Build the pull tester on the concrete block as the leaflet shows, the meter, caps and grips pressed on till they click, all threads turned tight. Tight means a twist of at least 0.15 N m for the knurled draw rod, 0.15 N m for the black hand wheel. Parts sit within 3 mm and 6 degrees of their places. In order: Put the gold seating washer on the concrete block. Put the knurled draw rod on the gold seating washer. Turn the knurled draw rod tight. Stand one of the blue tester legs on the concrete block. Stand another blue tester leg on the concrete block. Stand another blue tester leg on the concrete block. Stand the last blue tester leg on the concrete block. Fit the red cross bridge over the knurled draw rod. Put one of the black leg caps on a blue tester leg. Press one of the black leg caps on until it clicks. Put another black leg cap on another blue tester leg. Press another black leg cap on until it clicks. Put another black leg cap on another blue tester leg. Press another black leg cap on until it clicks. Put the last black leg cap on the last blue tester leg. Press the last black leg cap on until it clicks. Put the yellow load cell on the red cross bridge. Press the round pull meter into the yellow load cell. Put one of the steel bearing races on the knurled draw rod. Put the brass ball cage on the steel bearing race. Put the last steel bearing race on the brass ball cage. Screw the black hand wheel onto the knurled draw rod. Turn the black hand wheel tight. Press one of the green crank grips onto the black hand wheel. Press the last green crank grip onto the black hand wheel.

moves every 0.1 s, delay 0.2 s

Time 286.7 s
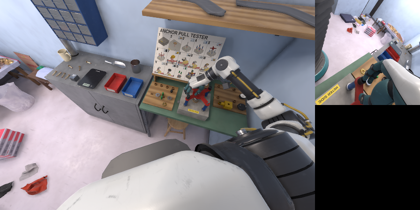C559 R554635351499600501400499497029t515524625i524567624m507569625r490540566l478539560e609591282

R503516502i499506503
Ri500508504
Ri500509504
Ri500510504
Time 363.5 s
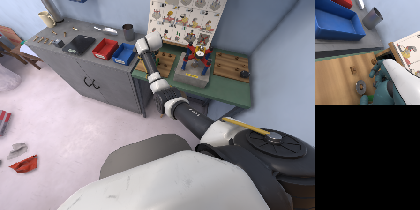C562 R497634407517599505471500596028t516517607i516577608m506543574r490540566l479539560e515600306

R499512498
R499507498
hold
hold
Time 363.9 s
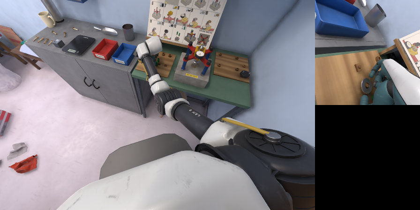C562 R497640407517599505471500596028t516517607i516577608m506543574r490540566l479539560e515601305

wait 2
Rt500505500i500495500
R499498498
Ri500495500
Rt501503500i501495500
R499498499i501495500
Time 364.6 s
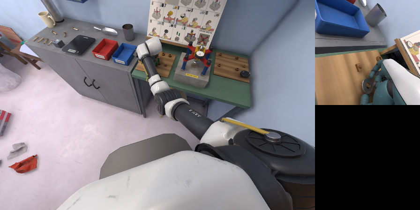C562 R497641407517599505471500596023t516520607i516573608m506543574r490540566l479539560e515601305

Ri500495500
Rt500498500i500499500
Rt499501499i500498499m500500499r500500499l500500499
Rt500503499m500500497r500500497l501500497
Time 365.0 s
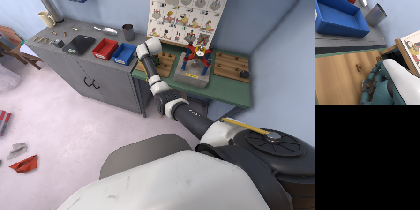C562 R497641407517599505471500596018t517523607i517567608m506543574r490540566l479539560e515601305

R500497499t500504499i501497499
R500492499i500496499m500500497r500500497
R500484499m500500497r500500497l500500498
R501474498m500500497l500500498
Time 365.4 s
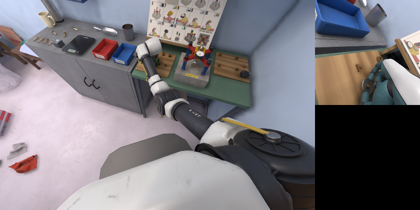C562 R497640407517599505471500596016t517524606i517567608m506543571r491540563l479539557e515601305

R505465497500499500500t500502499i501496499m500500497r499501498l500501498
R516454494500497500500m500501498r499501498
R529446491500495500500
R540446486500494500500r500501499l500501499
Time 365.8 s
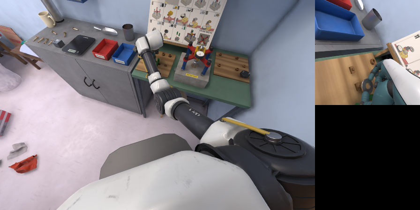C562 R498630407516599505470500596016t517524606i517567608m506544567r490541560l479539555e515600306

R547450483500493500500
R551455479500493499500
R553457477500493500500
R554461475499495500500
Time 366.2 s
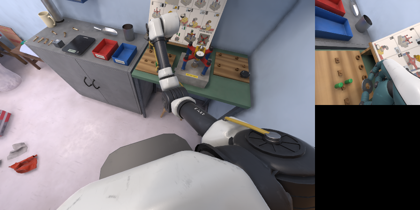C562 R514611402516599507463499593016t517525606i518567608m506544567r490542559l478541554e523601308

R556463475499496500500
R559468475
R561473477500498500500
R562480480
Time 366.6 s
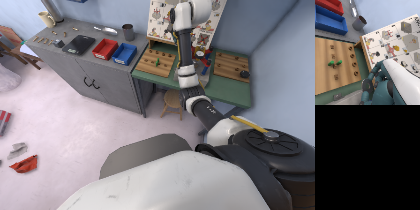C562 R535596393515598508456499590016t517525606i518567608m506544567r490542559l478541554e541603311

R558487484
R544496489499500500500
R527503494
R510504497
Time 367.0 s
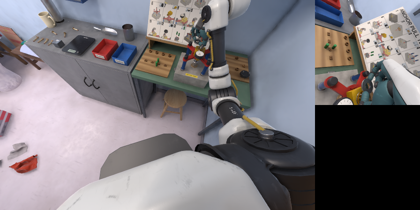C562 R558590386516598509455499589016t517525606i518567608m506544567r490542559l478541554e570600308

R502501499
hold
hold
hold
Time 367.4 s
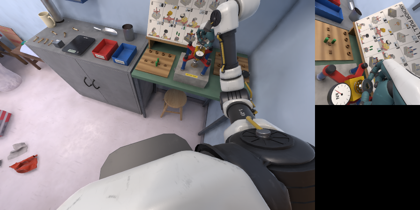C562 R563592385515598508455500589016t517525606i518567608m506544567r490542559l478541554e581598305

R499500499498500502500
R499502500497500504500
R499505500
R499506500499500501500
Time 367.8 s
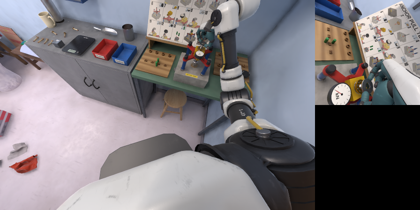C562 R563592385514599506455501589016t517525606i518567608m506544567r490542559l478541554e581597305

R499507499
R499506499
R499506499
R499504499
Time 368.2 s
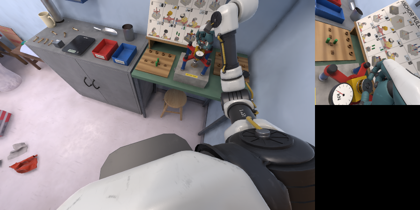C562 R562595386512599505455501589016t517525606i518567608m506544567r490542559l478541554e582598304

R499502499
hold
hold
Rt500501500i500498499
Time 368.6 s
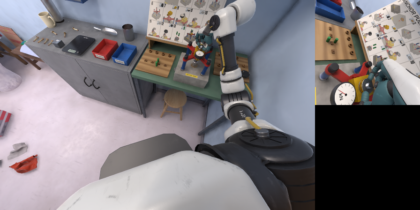C562 R562597386512599505455501589016t517525606i518567608m506544567r490542559l478541554e582599303

Rt500500501i500499500
Rt500498500i500502500
Rt500495500i500504500
Rt498491501i499509500m500500502r500500502l500500501
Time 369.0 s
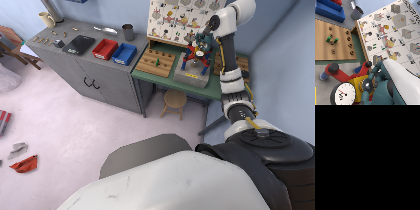C562 R562597386512599505455501589016t517525607i517568608m506544567r490542559l478541554e582599303

Rt498492500i499508499m500499504r500500503l500500502
Rt499498500i499504500m500499505r500501503l500500503
Rm500499505r500500502l500500502
R499493498r500500502l500500502
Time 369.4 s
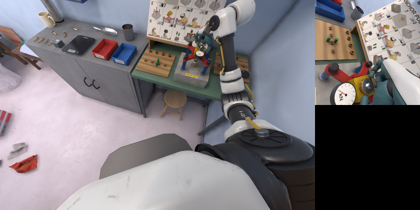C562 R562597386512599505455501589029t516516607i517576608m506544570r490542561l478541555e582599303

R499484498m500500502r500500502
R499481499r500500502
R499487499l500499501
Rr500499501
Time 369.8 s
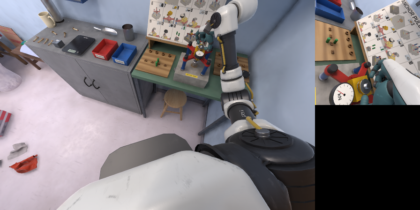C562 R562594386512599505455501589027t516518607i516576608m506543574r490542564l478541558e582598304

hold
Rr500499501l501500501
Rl501500501
Rt501498504i499503505
Rt502491513i498512514
Rt501481516i498523515
Rt499474512i500525509
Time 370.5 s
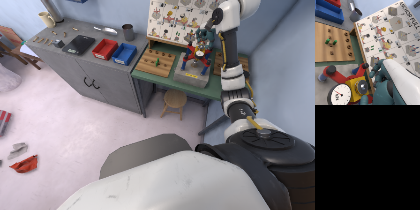C562 R562593386512599505455501589029t516517609i516578611m506543574r490541566l479540559e581597305

Rt499479504i501515502l500499500
Rt498490500i501506499
Rt499496499
hold
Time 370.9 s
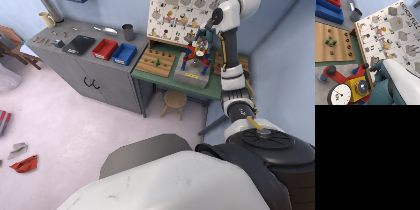C562 R562593386512599505455501589069t516490624i515604624m506543574r490541566l479539559e581597305

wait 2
R511500501501502499500t500508501i500496500
R525504503501506498500t500517501i500489500
R541508506502510496500
R550509507503513494500t499506500i500494499
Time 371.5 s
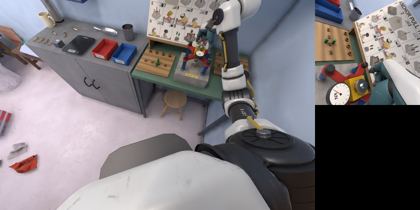C562 R565593386513599505457501590063t515492624i515598626m506543574r490541566l478539559e582597305

R555511507503515493500t500504500i500502499
R555511506503517492500t500501500i500498500
R553512503502518491500t500502500
R552513500502518490500
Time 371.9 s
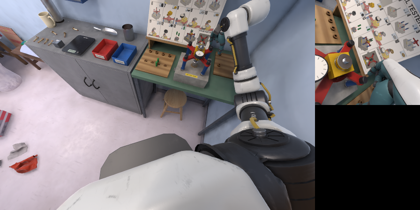C562 R585598389521598505473501596048t515504624i515591625m506543574r490541566l478539559e592594299

R551515496501518490500
R551517494501519490500
R551519491500518491500
R550520488500517492500
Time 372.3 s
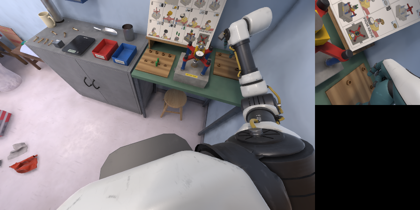C562 R606604390534594500498501600046t515505624i515588625m506543574r490541566l478539559e598592295

R552522486499517492500
R551523485499516493500
R551525484499515493500
R548524484499514494500
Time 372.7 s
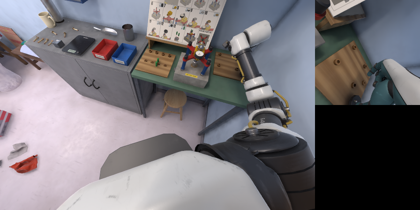C562 R626612385542590490521501598046t515505624i515588625m506543574r490541566l478539559e602592290

R537523486499511496500
R524519490499507497500
R510511495
hold
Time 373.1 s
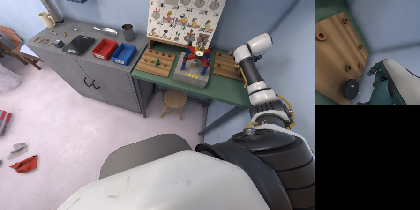C562 R644622380545587481538500593046t515505624i515588625m506543574r490541566l478539559e604592287

R499498499501500500500
hold
hold
hold
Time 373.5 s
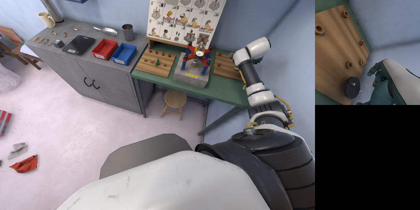C562 R646624379546587480539500592046t515505624i515588625m506543574r490541566l478539559e603593287

hold
hold
R498497499
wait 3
R499509498
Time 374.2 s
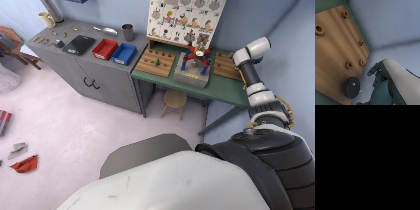C562 R645624379546587481539500592046t515505624i515588625m506543574r490541566l478539559e603593287

R499520498
R499525498
R500520499
R500512499
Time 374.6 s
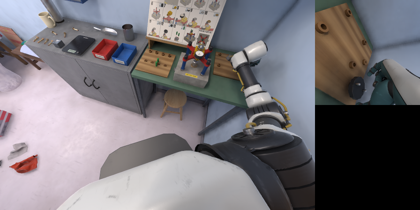C562 R645630379546587481539500592046t515505624i515588625m506543574r490541566l478539559e602595287

hold
R499498498
hold
hold
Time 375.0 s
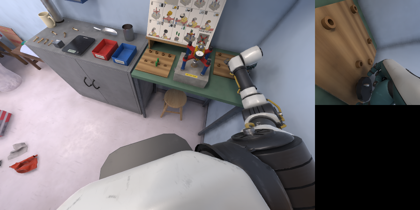C562 R645634379546587481539500592046t515505624i515588625m506543574r490541566l478539559e600597287

Rt500505500i500495500
R499498498
Rt500505500i500495500
Rt500505500i500495500
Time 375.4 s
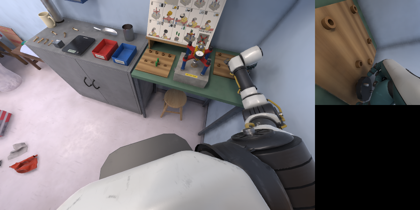C562 R645634379546587481539500592042t515507624i515586625m506543574r490541566l478539559e600597286

Rt500504500i500495500
Rt500504500i500495500
Rt500499500i500499500
Rt501506500i501493500
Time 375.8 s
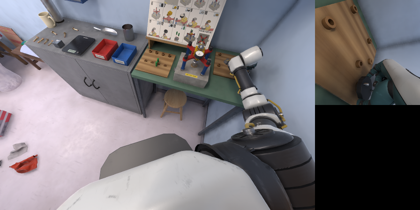C562 R645634379546587481539500592034t515512624i515580625m506543574r490541566l478539559e600597286

Rt501514499i501486498m500500497r500500497l501501498
Rt501521497i502480496
Rm500500497r500500497l501501497
Rt501523496i502480496m500500497r500500497
Rm500500497l500500498
R499496498t502522496m500500497r500500497l500500498
R499488499m500500497r500500497l500500498
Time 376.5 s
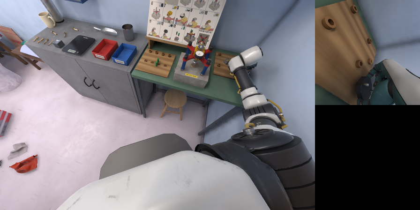C562 R645634379546587481539500592032t515514624i515577625m506543570r490541562l479540556e600597286

R497476500
R489458503500497500500m500500497r500501497l500501498
R479446506500494500500
R467443510500490500500
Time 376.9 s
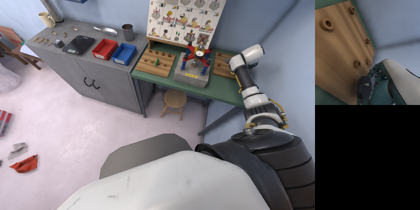C562 R645631379546587481539500592032t515514624i515578625m506543566r490540559l479540554e601596286

R458448512500487500500m500501498r499501499l500501498
R451454512500484500500
R447459511500483500500
R445464508500482500500
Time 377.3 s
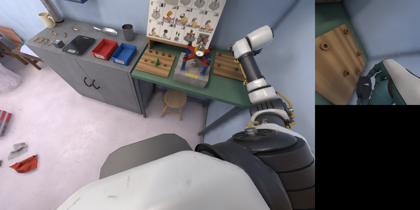C562 R634611383548587486528500596032t515514624i515578625m506544564r490542557l478541552e603591289

R444466506500481500500
R444470502500481500500
R443472500500480501500
R442475497499480501500
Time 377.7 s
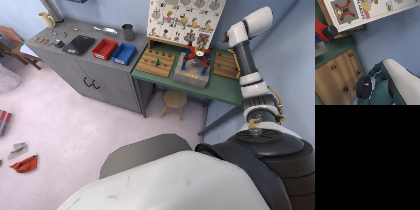C562 R613597387550586498504500600032t515514624i515578625m506544563r490542556l478542551e597593295

R441476496499480501500
R440479494500480500500
R440482493500480500500
R441485492500480500500
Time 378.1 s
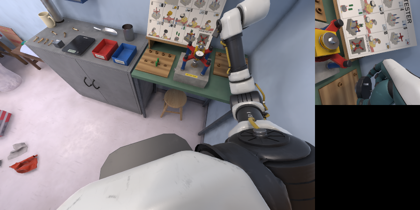C562 R591588387548587511477500597032t515514624i515578625m506544563r490542556l478542551e588596301

R444489493500482500500
R457496495500486500500
R471502496500491500500
R487503498
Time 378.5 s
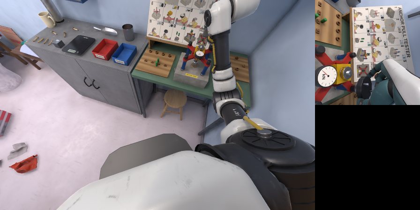C562 R569582385544586524453500588032t515514624i515578625m506544563r490542556l478542551e572601307

R495501498
R499499499
hold
hold
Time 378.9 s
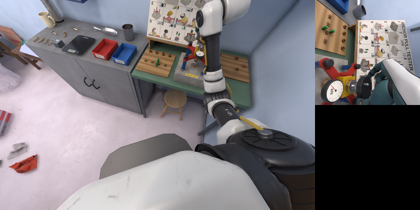C562 R561584385542586527446500584032t515514624i515578625m506544563r490542556l478542551e566603307

hold
R499500499500498500500
R499501498500497500500
R499503498500497500500
R499502499t500521496m500501500r500501499
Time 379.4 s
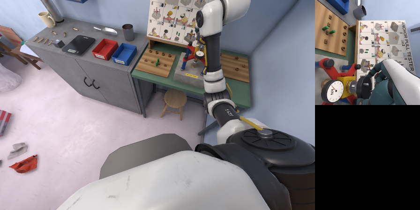C562 R561584385542587527445501583032t515514624i515578625m506544563r490542556l478542551e566603307

R499502499
R499501499
hold
R499499499
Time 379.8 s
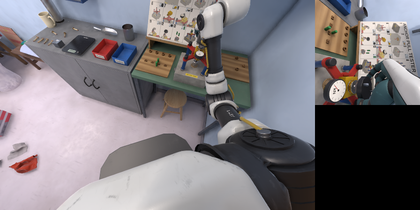C562 R561586385541587528443501582033t515514624i515577625m506545563r490543556l478542551e568604306

hold
hold
R499499500500509500500
R499499501500519500500
R498500502500530500500
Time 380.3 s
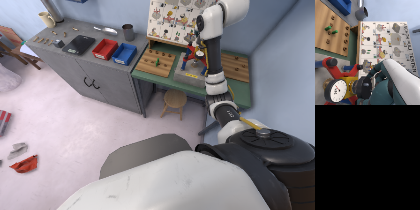C562 R561586385541587528443500582033t515514624i515577625m506545563r490543556l478542551e569604305

R498499503500538500500
R498499503500542499500
R499499503500543499500
R500499502500538499500
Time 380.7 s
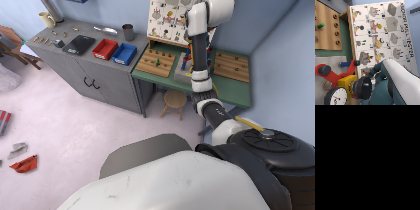C562 R561586385547587513474500597033t514513624i515577625m506545563r490543556l478542551e551605310

R500498501500525499500
R500498500500513499500t503522497
R500496499
R499495499
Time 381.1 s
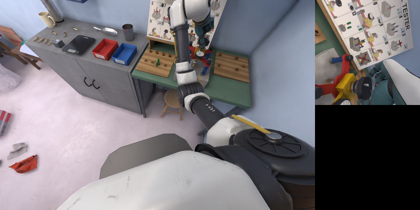C562 R561586385548587489523500597033t514513624i515577625m506545563r490543556l478542551e538599313

hold
hold
Rt501515498i501487498
Rt500504500i500497500
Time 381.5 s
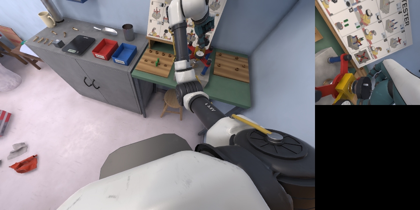C562 R561586385548587487526500596033t515513624i515577625m506545563r490543556l478542551e537598314

R499496499t500498500i500502500
Rt500497500i500504500
Rt500494500i500507500m500500501r500500501l500500501
Rt500494500i500507500m500499505r500498504l500499504
Rt500497500m500498507r500499504l500499503
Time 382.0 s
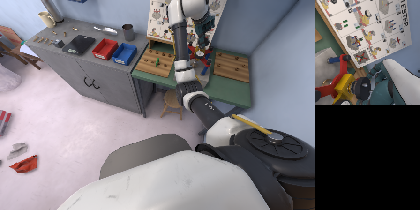C562 R561585386548587487526500596037t515510625i515580625m506545563r490543556l478542551e537598314

Rm500498508r500498506l501498505
Rt500501500m500500506l500500503
R499497498m500500504r500500504l500500503
R499495498500499501500r500500502l500500502
